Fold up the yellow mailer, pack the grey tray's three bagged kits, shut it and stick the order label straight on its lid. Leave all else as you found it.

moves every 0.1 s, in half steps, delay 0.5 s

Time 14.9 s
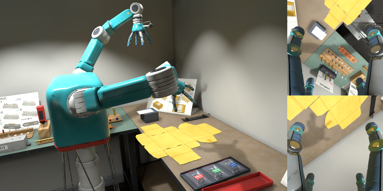C515 R541585528541585534570447548126t500427623i572500623m500572623r428500623e510540438 L492510620500600500528500404126t500573623i573500623m500427623r427500623e430492633

R467512469482482512500e500514496
R475506477487486510500e500512496
R483502483491490507500
R489502489494494504500
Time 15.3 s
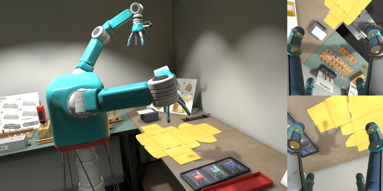C515 R529595516524596515564473572126t500427623i572500623m500572623r428500623e510545436 L492510620500600500528500404126t500573623i573500623m500427623r427500623e430492633

L498498499
hold
hold
hold
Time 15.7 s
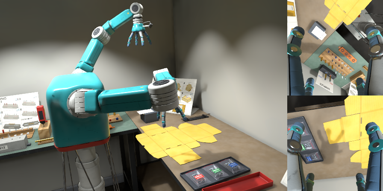C515 R523598509514599505555488582126t500427623i572500623m500572623r428500623e510548435 L492510620500600500528500404126t500573623i573500623m500427623r427500623e430492633

hold
R497496501
R497494501
hold
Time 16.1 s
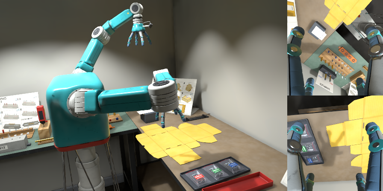C515 R522598508513599504555490583126t500427623i572500623m500572623r428500623e510548435 L492510620500600500528500404126t500573623i573500623m500427623r427500623e430492633

hold
hold
hold
L501500496498500499500
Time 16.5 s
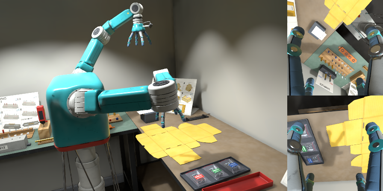C515 R522598509513599504555490583126t500427623i572500623m500572623r428500623e510547435 L492510620500600500528500404126t500573623i573500623m500427623r427500623e430492633

L507506492494498498500
L512512487491498496500
L517518483489496496500
L522522477485494494500
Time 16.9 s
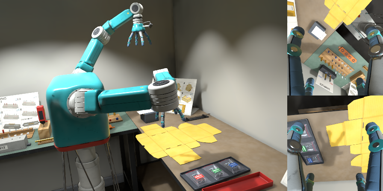C515 R522598509513599504555490583126t500427623i572500623m500572623r428500623e510547435 L492510620500600500528500404126t500573623i573500623m500427623r427500623e430492633

L527526470481494493500
L529530464476492490500
L532534459473488491500e504514517
L533534455468486494500e504516517
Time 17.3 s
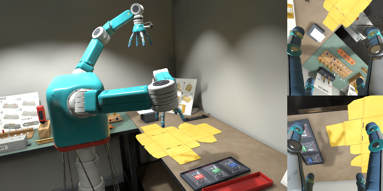C515 R522598509513599504555490583126t500427623i572500623m500572623r428500623e510547435 L494512618502600495529495404126t500573623i573500623m500427623r427500623e431493634

L534532449463482496500
L533530444458478496500
L534528443453474498500
L532524442450472501500
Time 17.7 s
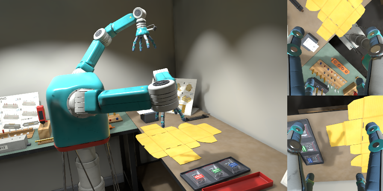C515 R522598509513599504555490583126t500427623i572500623m500572623r428500623e510547435 L501518611509598480534479408126t500573623i573500623m500427623r427500623e432496638

L532520442446468506500
L533516444444462512500
L532510453439458517500
L534506460438456520500
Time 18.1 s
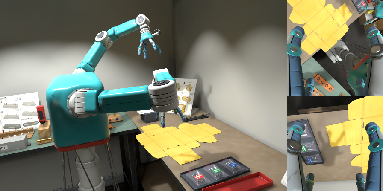C515 R522598509513599504555490583126t500427623i572500623m500572623r428500623e510547435 L509526599516588456545453424126t500573623i573500623m500427623r427500623e434501642

L535508471436452526500
L537508483436448530500
L538512496435446534500
L539518511435446538500
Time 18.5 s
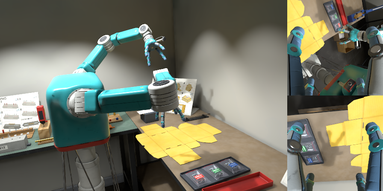C515 R522598509513599504555490583126t500427623i572500623m500572623r428500623e510547435 L517530586526566429564433462126t500573623i573500623m500427623r427500623e435509648

L538530524435444543500
L533538535439442544500
L528550544443440546500
L524558548445440547500
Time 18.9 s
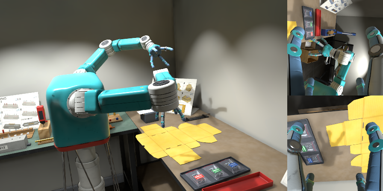C515 R522598509513599504555490583126t500427623i572500623m500572623r428500623e510547435 L525531580545535418581445520126t500573623i573500623m500427623r427500623e435516654

L518562551446440547500
L515564549449440546500
L509564542456442545500e507532509
L501566535462444545500e516534504
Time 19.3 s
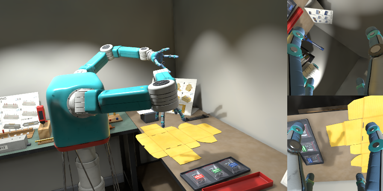C515 R522598509513599504555490583126t500427623i572500623m500572623r428500623e510547435 L534538587570517430571493570126t500573623i573500623m500427623r427500623e433523659

L493570529467448549500e520530499
L480572522471452551500e519522497
L465574516475456550500e519526497
L452576511481460553500e519528497
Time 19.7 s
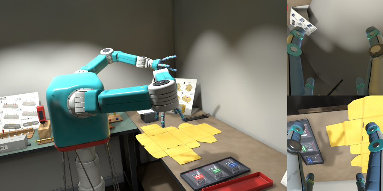C515 R522598509513599504555490583126t500427623i572500623m500572623r428500623e510547435 L539553598588523459528544585126t500573623i573500623m500427623r427500623e433530662

L441572507485464552500e517524496
L435564500488468551500e514522497
L430558498493474549500e515522495
L427548494496480548500e512522498
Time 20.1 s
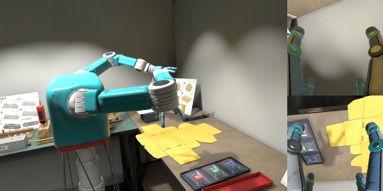C515 R522598509513599504555490583126t500427623i572500623m500572623r428500623e510547435 L536569605586549484477565572126t500573623i573500623m500427623r427500623e437536662

L427540494497482544500e513520494
L431532496499486540500e510518496
L438522494500490537500e507514499
L442516494500492532500e508514497
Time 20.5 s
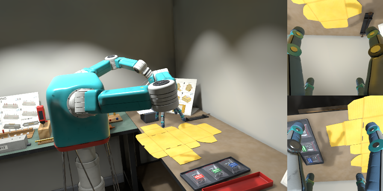C515 R522598509513599504555490583126t500427623i572500623m500572623r428500623e510547435 L523586606564577497436555554126t500573623i573500623m500427623r427500623e440541661

L448512496502494527500e504514500
L458506498502496522500e505512498
L468502498501496518500e505510498
L477502499502498512500
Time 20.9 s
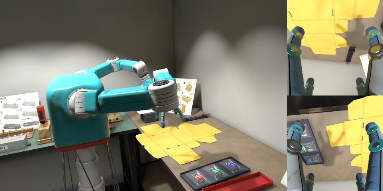C515 R522598509513599504555490583126t500427623i572500623m500572623r428500623e510547435 L507595605536593501416532544126t500573623i573500623m500427623r427500623e442545660

L486500498501500507500
hold
L498496499
hold
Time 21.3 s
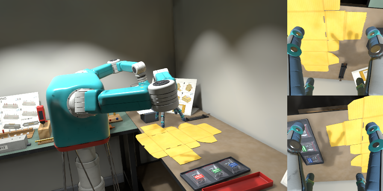C515 R522598509513599504555490583126t500427623i572500623m500572623r428500623e510547435 L497598605518598503410515541126t500573623i573500623m500427623r427500623e443548660

hold
hold
hold
L498494499
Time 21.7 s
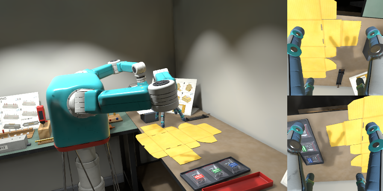C515 R522598509513599504555490583126t500427623i572500623m500572623r428500623e510547435 L494598604513599504409510541126t500573623i573500623m500427623r427500623e443548660

hold
hold
hold
R523520522502502494500 L527524509501494492500
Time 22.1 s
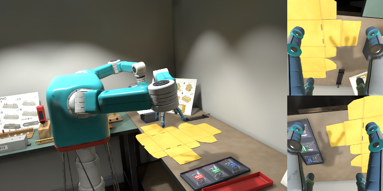C515 R522598509513599504555490583126t500427623i572500623m500572623r428500623e510547435 L494598604513599504409510541126t500573623i573500623m500427623r427500623e443548660

R548542547507502488500 L556550516502488484500
R557554557508502486500 L569562521502486484500
R557552557508504486500 L570560519503486482500
R556550555508504486500 L568558519504486480500
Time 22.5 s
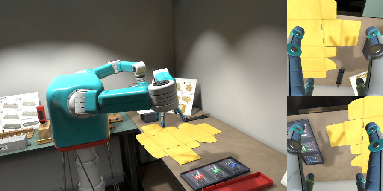C515 R522598509513599504555490583126t500427623i572500623m500572623r428500623e510547435 L494598604513599504409510541126t500573623i573500623m500427623r427500623e443547660

R556550555508504486500 L568558519503488482500
R557552557508504486500 L570560519503488482500
R557552557508504486500 L570560519503486482500
R557550557508502486500 L568558519504486480500
